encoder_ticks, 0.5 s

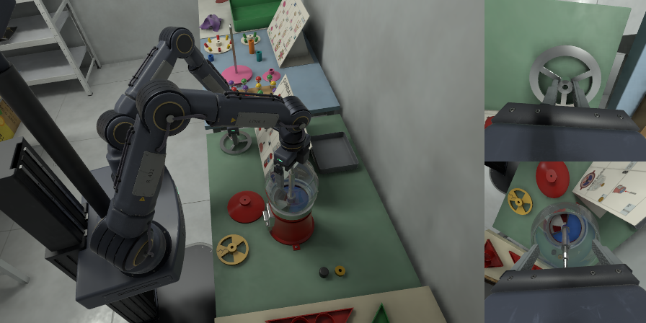R joints -44 49 -44 79 13 65 60, 530 -85 303, 0 0 -100, 82 57 0, 105. L joints 25 55 -6 93 -30 26 -12, 450 382 27, 0 0 -100, 18 98 0, 27. Torso joints 579. Base. Camera 299 -638 1050, 11 65 -75, 96 -27 -10
1548,2608,1550,2952,2199,2790,2733,105,2335,2671,1983,3104,1705,2341,1913,27,579,0,0,2048

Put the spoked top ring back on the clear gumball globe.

1549,2609,1550,2950,2198,2792,2733,95,2328,2603,2002,3136,1705,2386,1915,0,578,0,0,2048
